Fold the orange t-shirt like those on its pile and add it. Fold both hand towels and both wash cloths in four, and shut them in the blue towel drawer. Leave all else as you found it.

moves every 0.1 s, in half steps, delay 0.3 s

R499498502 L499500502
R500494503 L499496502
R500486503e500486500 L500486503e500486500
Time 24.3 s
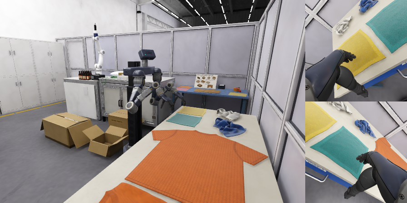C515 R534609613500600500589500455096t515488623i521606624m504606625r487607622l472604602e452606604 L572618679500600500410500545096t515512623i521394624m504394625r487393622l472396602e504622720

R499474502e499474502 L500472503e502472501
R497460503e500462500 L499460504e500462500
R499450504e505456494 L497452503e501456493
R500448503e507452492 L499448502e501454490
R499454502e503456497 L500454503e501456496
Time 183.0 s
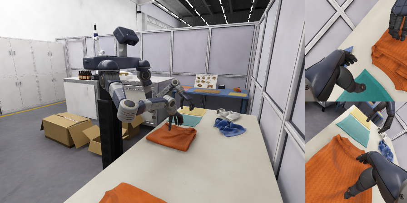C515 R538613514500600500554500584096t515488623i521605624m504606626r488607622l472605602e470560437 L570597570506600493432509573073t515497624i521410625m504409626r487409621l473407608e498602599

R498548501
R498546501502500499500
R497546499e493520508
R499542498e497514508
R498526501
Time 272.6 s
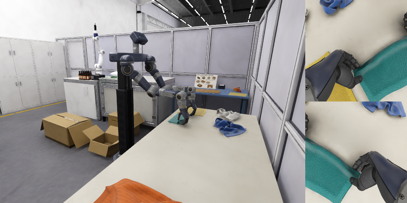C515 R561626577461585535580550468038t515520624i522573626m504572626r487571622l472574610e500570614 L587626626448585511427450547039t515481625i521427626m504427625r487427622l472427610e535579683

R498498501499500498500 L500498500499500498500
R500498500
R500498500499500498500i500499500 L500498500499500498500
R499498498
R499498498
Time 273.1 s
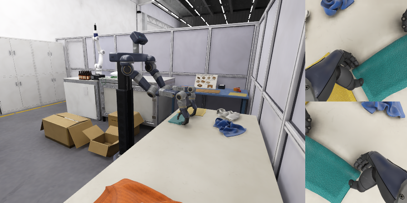C515 R562626577462585535581549468042t515518624i521576625m504575625r488575622l472578609e499570615 L587626626449585511427451547042t515482625i521424625m504425626r488424621l472423610e535579683

hold
hold
hold
R507472496493500486500t500497500i500503500m500503500r500503500l500502500 L509472495493500486500t500502500i500498501m500498500r500497500l500497500
R514448493486500473500e489508531 L516448492486500473500
R507446496485500470500 L507444496485500470500t500502500
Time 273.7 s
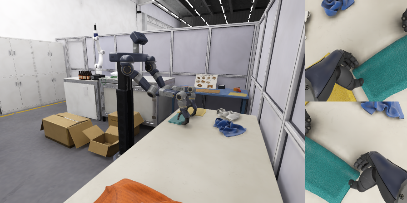C515 R562626577462586535581549468042t515519624i521575625m504575625r488576622l472578609e500570614 L587626626450586510427451547042t515482625i521424625m504425626r488424621l472423610e535579683

R496454502485500470500 L496454502485500470500
R489460505485500470500 L489460505485500470500
R486466507485500470500 L485464505485500470500
R479472508485500470500 L479472508485500470500
R476478510485500471500 L476478510485500471500
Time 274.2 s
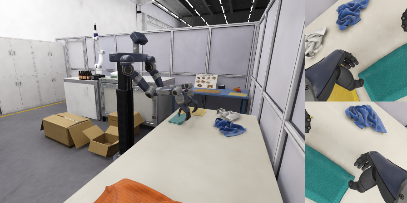C515 R565615576485596523590523464047t515516624i521578625m504578625r488578622l472580609e491576624 L590615624472596499418477552046t515484625i521422626m504423626r488422621l472420610e527586689

R482488509491500482500 L481488507491500482500
R493496504 L493496504
hold
hold
hold
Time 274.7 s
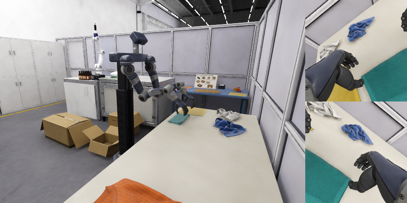C515 R561609578507599512593498462047t515516624i521578625m504578625r488578622l472580609e478584627 L586609626495599487415502553046t515484625i521422626m504423626r488421621l472420610e515591694

hold
R495496503 L494496501
hold
hold
R497500499
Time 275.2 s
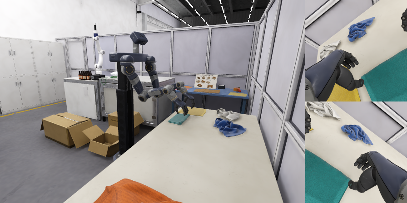C515 R562609577507599512593498462047t515516624i521578625m504578625r488578622l472580609e478584627 L587609626494599488415501553046t515484625i521422626m504423626r488421621l472420610e515591694

hold
hold
B500502500
B500510500
B500521500
B500532500
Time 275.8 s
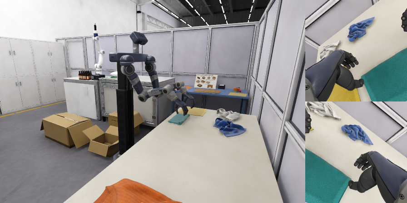C515 R561609578507599512593498462047t515516624i521578625m504578625r488578622l472580609e478584628 L586609626494599488415501553046t515484625i521422626m504423626r488421621l472420610e515591695

B500541501
B500549501
B500556500
B500560500
B500562500
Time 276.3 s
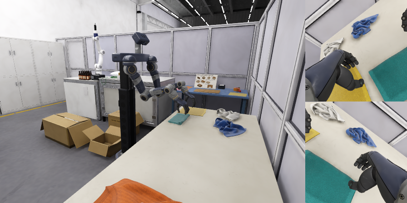C515 R568609592507599512593498462047t515516624i521578625m504578625r488578622l472580609e486584644 L593609640494599488415501553046t515484625i521422626m504423626r488421621l472420610e523591711

B500563501
B500562501
B500559501
B500554500
B500546500
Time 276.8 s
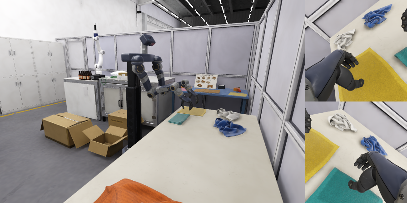C515 R584609622507599512593498463047t515516624i521578625m504578625r488578622l472580609e502584674 L609609670494599488415501553046t515484625i521422626m504423626r488421621l472420610e539591741

B500538500
B500528500
B500518500
hold
hold
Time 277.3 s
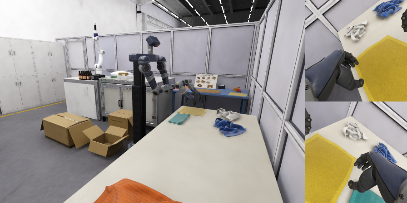C515 R596609645506599512593498463047t515516624i521578625m504578625r488578622l472580609e513584695 L621609694494599487415501553046t515484625i521422626m504423626r488421621l472420610e549591762

hold
hold
hold
hold
hold
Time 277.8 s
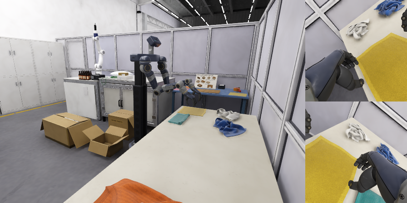C515 R597609647507599512593498463047t515516624i521578625m504578625r488578622l472580609e513584697 L621609695494599488415501553046t515484625i521422626m504423626r488421621l472420610e550591764

hold
hold
R492524493500498500500 L487524496500498500500
R490548489500496500500 L477548494500496500500
R488560490500494500500 L477560494499494498500
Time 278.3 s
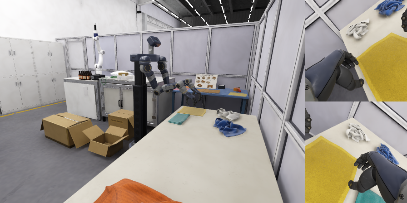C515 R597609647507599512593498463047t515516624i521578625m504578625r488578622l472580609e513584697 L622609696494599488415501553046t515484625i521422626m504423626r488421621l472420610e550591764

R492560493501494497500 L484558495499494498500
R494560496 L490560498
R496558497500498500500 L497558499
R498540501 L500540500
R498520501 L498520501
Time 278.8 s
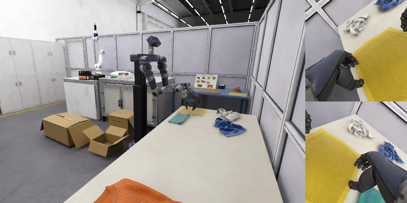C515 R595623645507599513594498467047t515516624i521578625m504578625r488578622l472580609e507588693 L618623694495599487413502549046t515484625i521422626m504423626r488421621l472420610e542593766

R498510501e503498505 L496510502
R498510501 L496510502m500499500
L498510501
Rm499500501 L498510501
hold
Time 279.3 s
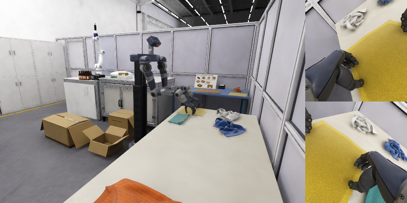C515 R595631645507599513594498467047t515516624i521578625m504578625r488578622l472580609e506588693 L618630694495599487413502549046t515484624i521422626m504423625r488421621l472420610e541594767

Rt500501501
Rt500504501i500496501m500497501r500496500l501496500 Lt500496500i500505500m500503501r500504500l500502500
Rt500505500m500496500r500495500l501495500 Lt500495500i500507500m500504501r500505500l500503500
Rt500506500i500496500m500495500r500495500 Lm500504500
Ri500494500m500495500r500495500l500496500 Lt500495500i500507499m500505500r500505500l500503500
Rt500505500i500494500r500495500l500496500 Li500507499m500505500r500505500l501503500
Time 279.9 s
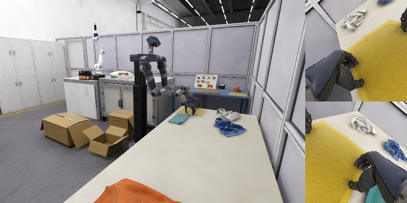C515 R595630645507599512594497467046t515516625i521576625m504576625r488577622l472578609e507588693 L618630694495599487413503549044t515483624i521425626m504424625r488423621l472421610e541594767

Rt500505500i500495500m500496501r500495500l500496500 Lt499495500i500506500r500505500l501504500
Rt500506500i500494500m500496501r500495500l500495500 Lt499495500i500504500m500504500r500505500
Rt500506500i500494500m500496501r500495500l500495500 Lt500495500i500505500m500504501r500505500l500503500
Rt500506500i500494500m500495500r500495500l500495500 Lt500494500i500506500m500504501r500505500l500503500
Rt500506499i500494499m500495500r500495500l500495500 Lt500494500m500504501r500505500l500504500
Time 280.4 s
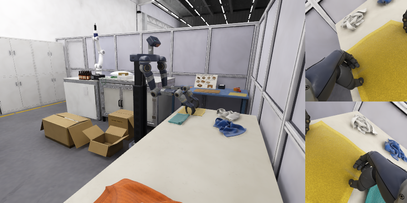C515 R595630645507599512594498467034t515521625i521568626m504570625r488569622l473571609e507588693 L618630694495599487413502549032t515479625i521435625m504430625r488431621l473426610e541594767

Rt500507499i500494499m500496500r500495500l500495500 Lt499494500i500505500m500505500r500505500l500505500
Ri500494500m500496501r500495500l500495500 Lt499494499i500506499m500505500r500505500l500505500
Rt499504500m500497501r500495500l500495500 Lt499493500i500506500m500504501r500505500l500506500
Rt499504500i500495500m500497501r500495500l500495500 Li500505500m500504501r500505500l500506500
Rt499504500i500494500m500496501r500495500l500495500 Lt500495500i500505500m500504501r500505500l500506500
